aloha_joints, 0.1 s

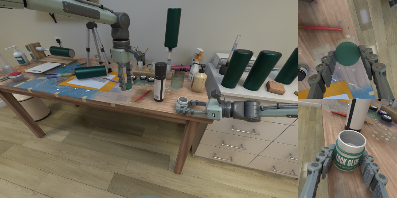R joints -67 112 34 112 43 20 -144, 569 -182 712, 54 77 -34, 82 -58 0, 49. L joints 118 16 -123 72 123 -78 112, 640 77 800, 2 1 -100, -92 39 -1, 47. Torso joints 193. Camera 155 -4 1068, 80 -4 -60, -5 -100 0
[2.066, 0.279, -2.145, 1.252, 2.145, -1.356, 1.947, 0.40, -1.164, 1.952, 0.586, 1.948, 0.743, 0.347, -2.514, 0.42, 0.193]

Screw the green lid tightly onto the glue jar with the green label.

[2.156, 0.288, -2.138, 1.433, 2.180, -1.332, 2.177, 0.32, -1.169, 1.952, 0.588, 1.947, 0.745, 0.347, -2.517, 0.32, 0.194]
